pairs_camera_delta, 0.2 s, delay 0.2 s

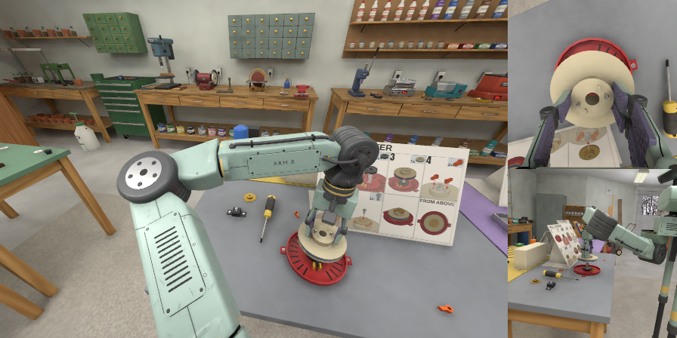R 182 166 472, 0 84 55, -87 -27 41, 56. Base. Camera 510, 0 -83 -55

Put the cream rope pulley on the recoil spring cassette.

position x=-1 y=+7 z=+6 grip=-10 | base forward=+0 left=+0 turn_left=+0.0
